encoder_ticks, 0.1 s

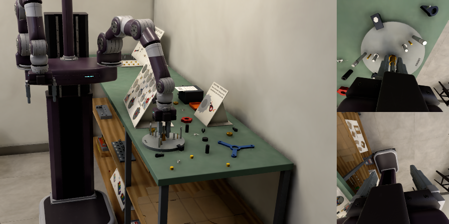R joints -7 -3 39 120 0 24 8, 313 -155 173, 0 0 -100, 0 -100 0, 94. L joints 19 52 23 72 0 33 -19, 504 339 39, 0 0 -100, -1 -100 0, 24. Torso joints 792. Base. Camera 2109 -197 756, -89 31 -34, 31 95 4
1963,2018,2490,3417,2047,2316,2134,94,2261,2640,2308,2864,2047,2423,1828,24,792,0,0,2048

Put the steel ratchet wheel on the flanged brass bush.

1963,2017,2490,3418,2047,2315,2134,94,2262,2612,2305,2880,2047,2438,1828,30,792,0,0,2048
